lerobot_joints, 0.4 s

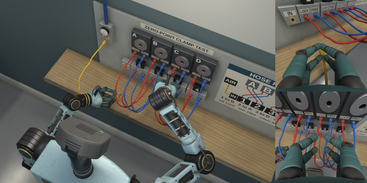R joints 69 27 -41 116 42 -107 137, 541 -106 322, 71 11 -69, 15 -99 0, 16, tips 19 -16 131, 19 16 131, -19 17 131, -19 -17 131. L joints -6 13 1 122 46 -58 59, 519 153 86, 73 -54 -42, -59 -80 0, 0, tips 19 2 131, 19 -7 133, -19 -3 132, -19 14 134. Torso joints 711. Base. Camera -239 -321 1559, 48 22 -85, 44 -90 2
{"right_j1.pos": 69.3, "right_j2.pos": 27.2, "right_j3.pos": -40.8, "right_j4.pos": 115.7, "right_j5.pos": 42.5, "right_j6.pos": -107.5, "right_j7.pos": 136.8, "right_grip.pos": 15, "right_thumb_x.pos": 18.6, "right_thumb_y.pos": -16.2, "right_thumb_z.pos": 131.3, "right_index_x.pos": 18.6, "right_index_y.pos": 16.4, "right_index_z.pos": 130.9, "right_middle_x.pos": -18.6, "right_middle_y.pos": 17.0, "right_middle_z.pos": 131.0, "right_ring_x.pos": -18.6, "right_ring_y.pos": -17.1, "right_ring_z.pos": 130.7, "left_j1.pos": -5.5, "left_j2.pos": 13.4, "left_j3.pos": 0.8, "left_j4.pos": 122.3, "left_j5.pos": 46.4, "left_j6.pos": -58.2, "left_j7.pos": 58.8, "left_grip.pos": 0, "left_thumb_x.pos": 18.6, "left_thumb_y.pos": 1.5, "left_thumb_z.pos": 130.9, "left_index_x.pos": 18.6, "left_index_y.pos": -6.9, "left_index_z.pos": 133.3, "left_middle_x.pos": -18.6, "left_middle_y.pos": -3.2, "left_middle_z.pos": 132.4, "left_ring_x.pos": -18.6, "left_ring_y.pos": 14.3, "left_ring_z.pos": 133.7, "t1.pos": 711.0, "forward.pos": 0.0, "left.pos": 0.0, "turn_left.pos": 0.0}

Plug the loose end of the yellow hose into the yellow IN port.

{"right_j1.pos": 69.3, "right_j2.pos": 27.2, "right_j3.pos": -40.8, "right_j4.pos": 115.8, "right_j5.pos": 42.5, "right_j6.pos": -107.4, "right_j7.pos": 136.8, "right_grip.pos": 15, "right_thumb_x.pos": 18.6, "right_thumb_y.pos": -16.4, "right_thumb_z.pos": 131.4, "right_index_x.pos": 18.6, "right_index_y.pos": 16.3, "right_index_z.pos": 131.4, "right_middle_x.pos": -18.6, "right_middle_y.pos": 17.6, "right_middle_z.pos": 131.0, "right_ring_x.pos": -18.6, "right_ring_y.pos": -17.2, "right_ring_z.pos": 130.6, "left_j1.pos": 2.6, "left_j2.pos": -0.7, "left_j3.pos": -3.9, "left_j4.pos": 123.9, "left_j5.pos": 11.2, "left_j6.pos": -61.8, "left_j7.pos": 79.2, "left_grip.pos": 0, "left_thumb_x.pos": 18.6, "left_thumb_y.pos": -30.3, "left_thumb_z.pos": 105.5, "left_index_x.pos": 18.6, "left_index_y.pos": 41.1, "left_index_z.pos": 87.3, "left_middle_x.pos": -18.6, "left_middle_y.pos": 41.9, "left_middle_z.pos": 87.7, "left_ring_x.pos": -18.6, "left_ring_y.pos": -36.2, "left_ring_z.pos": 89.9, "t1.pos": 711.0, "forward.pos": 0.1, "left.pos": 0.0, "turn_left.pos": 0.0}
